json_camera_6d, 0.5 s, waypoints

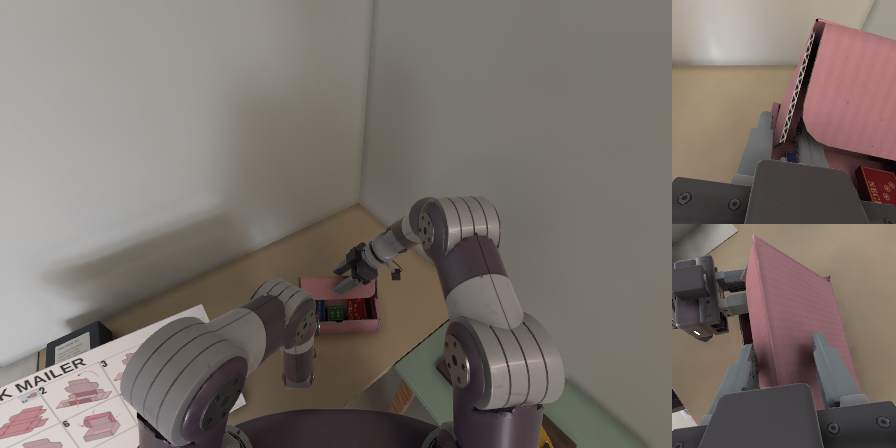R 9 157 775, -65 56 51, -1 -68 73, 52. L -100 213 815, -7 -55 83, 100 -9 2, 23. Base. Camera 827, 0 -72 -69
{"right": {"position": [0.009, 0.157, 0.775], "rotation": [-0.761, -0.472, -0.445, -0.009, -0.678, 0.735], "gripper": 0.052}, "left": {"position": [-0.100, 0.213, 0.815], "rotation": [-0.064, -0.833, -0.550, 0.996, -0.090, 0.021], "gripper": 0.023}, "base": [0.000, 0.000, 0.000]}

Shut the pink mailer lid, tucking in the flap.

{"right": {"position": [0.008, 0.156, 0.776], "rotation": [-0.761, -0.470, -0.447, -0.009, -0.681, 0.732], "gripper": 0.044}, "left": {"position": [-0.104, 0.234, 0.792], "rotation": [-0.047, -0.796, -0.603, 0.998, -0.016, -0.058], "gripper": 0.024}, "base": [0.000, 0.000, 0.000]}
